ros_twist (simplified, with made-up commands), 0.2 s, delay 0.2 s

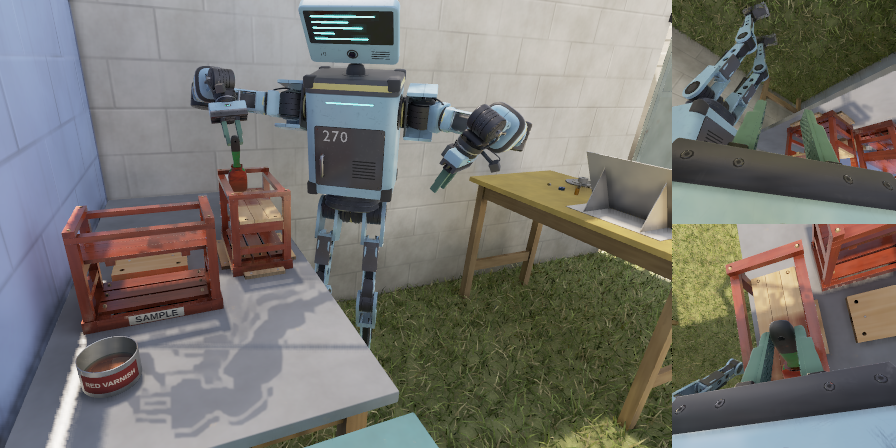R 409 -294 1179, 42 38 -82, 58 -81 -8, 26. L 417 330 1103, -22 -43 -88, 90 -44 -1, 42. Base. Camera 1518 285 1402, -91 -20 -37, -23 97 4

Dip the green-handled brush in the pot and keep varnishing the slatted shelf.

right_twist: {linear: {x: 0.027, y: 0.079, z: 0.095}, angular: {x: -0.09, y: -0.04, z: -0.01}}
right_gripper: {position: 0.000}
left_twist: {linear: {x: 0.000, y: 0.000, z: 0.000}, angular: {x: 0.00, y: 0.00, z: 0.00}}
left_gripper: {position: 0.042}
cmd_vel: {linear: {x: 0.000, y: 0.000}, angular: {z: 0.00}}
